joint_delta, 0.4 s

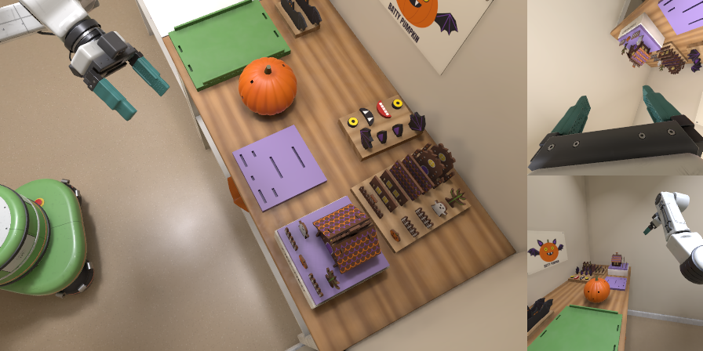R joints -28 70 47 111 -71 -74 -42, 811 -266 485, 45 -76 -46, 59 64 -48, 94. Torso joints 528. Base. Camera 892 -701 1076, 12 35 -93, 95 -32 0

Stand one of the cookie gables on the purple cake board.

R337518653490272550569500 T502
